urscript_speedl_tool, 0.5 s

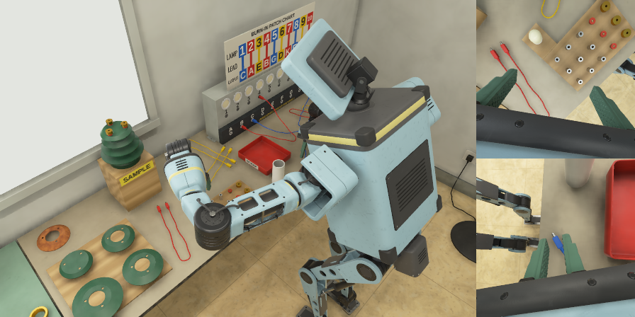R 260 1086 1173, -26 87 -43, -85 0 52, 22. L -196 956 900, 7 97 22, 96 -1 -27, 110. Base. Camera 1163, -2 68 73, 100 3 0

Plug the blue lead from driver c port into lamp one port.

speedl(in_tool([-0.037, 0.002, 0.059, 0.22, 0.01, -0.40]), a=5) # right
rq_move(206) # right
speedl(in_tool([0.000, 0.000, 0.000, 0.00, 0.00, 0.00]), a=5) # left
rq_move(0) # left
set_base([0.000, 0.000, 0.000])
